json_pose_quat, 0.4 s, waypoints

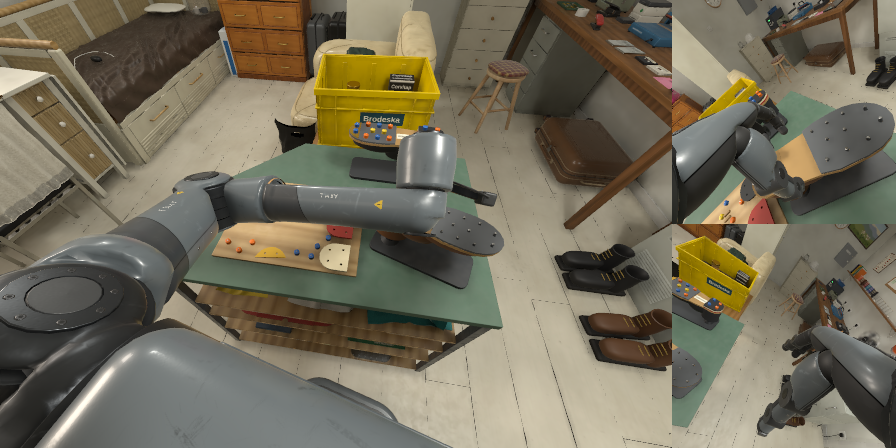R 505 -335 1282, 0 0 -100, 100 0 0, 96, tips 17 -13 122, 29 106 123, 6 107 125, -18 107 121. L 534 -27 956, 7 -8 -99, -99 8 -7, 45, tips 17 -4 122, 27 -87 122, 6 -44 75, -13 -40 67. Base. Head 21 53. Camera 120 27 1365, 57 22 -79, 36 -93 0
{"right": {"position": [0.505, -0.335, 1.282], "rotation": [0.001, -0.707, -0.707, 0.000], "gripper": 0.096, "thumb": [0.017, -0.013, 0.122], "index": [0.029, 0.106, 0.123], "middle": [0.006, 0.107, 0.125], "ring": [-0.018, 0.107, 0.121]}, "left": {"position": [0.534, -0.027, 0.956], "rotation": [0.004, 0.675, -0.736, 0.053], "gripper": 0.045, "thumb": [0.017, -0.004, 0.122], "index": [0.027, -0.087, 0.122], "middle": [0.006, -0.044, 0.075], "ring": [-0.013, -0.040, 0.067]}, "base": [0.000, 0.000, 0.000], "head": [0.369, 0.918]}

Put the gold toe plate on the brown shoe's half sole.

{"right": {"position": [0.506, -0.335, 1.282], "rotation": [0.000, -0.707, -0.707, 0.000]}, "left": {"position": [0.498, 0.066, 0.946], "rotation": [0.001, 0.725, -0.687, 0.039], "gripper": 0.031, "thumb": [0.017, -0.013, 0.112], "index": [0.027, -0.078, 0.111], "middle": [0.006, -0.043, 0.075]}}
